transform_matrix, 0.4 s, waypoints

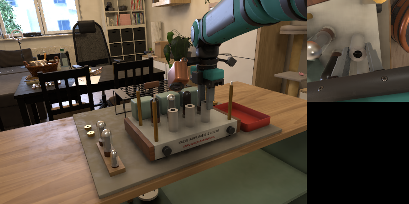R 487 -420 134, 0 0 -100, -93 37 0, 30. Camera 146 177 399, 65 -67 -35, -73 -68 -6
matrix: -0.367 -0.930 -0.003 0.487 -0.930 0.367 0.004 -0.420 -0.002 0.004 -1.000 0.134; gripper: 0.030

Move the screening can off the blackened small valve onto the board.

matrix: -0.665 -0.747 0.002 0.496 -0.747 0.665 0.003 -0.438 -0.004 0.001 -1.000 0.282; gripper: 0.025
